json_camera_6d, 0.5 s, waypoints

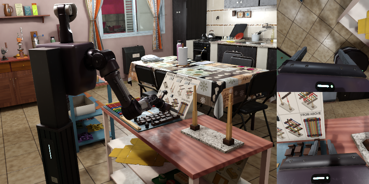R 249 128 1830, 76 36 54, 50 22 -84, 31. L -598 126 2085, 4 91 42, 87 17 -46, 110. Base. Camera 725, -5 -96 -27
{"right": {"position": [0.249, 0.128, 1.830], "rotation": [0.420, -0.907, 0.012, 0.495, 0.219, -0.841], "gripper": 0.031}, "left": {"position": [-0.598, 0.126, 2.085], "rotation": [0.488, -0.381, 0.785, 0.872, 0.172, -0.459], "gripper": 0.110}, "base": [0.000, 0.000, 0.000]}

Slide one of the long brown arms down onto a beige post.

{"right": {"position": [0.186, 0.101, 1.982], "rotation": [0.731, -0.584, 0.352, 0.547, 0.194, -0.814], "gripper": 0.031}, "left": {"position": [-0.599, 0.126, 2.085], "rotation": [0.488, -0.381, 0.785, 0.872, 0.171, -0.459], "gripper": 0.110}, "base": [0.000, 0.000, 0.000]}
